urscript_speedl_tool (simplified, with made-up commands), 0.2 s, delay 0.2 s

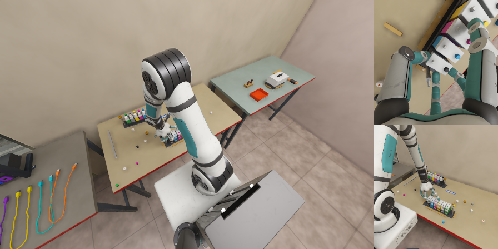R -133 781 454, 21 97 11, 25 5 -97, 41, tips 0 -30 146, 90 -29 145, 19 29 147, -12 17 142, -95 -30 143. Base. Camera 861, 0 82 58, 100 0 0

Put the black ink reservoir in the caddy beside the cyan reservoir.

speedl(in_tool([0.000, 0.000, 0.000, 0.00, 0.00, 0.00]), a=5)
rq_move(186)
set_thumb([0.000, -0.015, 0.005])
set_index([0.000, 0.000, 0.000])
set_middle([0.008, 0.031, 0.008])
set_ring([-0.003, 0.005, 0.000])
set_little([0.000, 0.000, 0.000])
set_base([0.000, 0.000, 0.00])
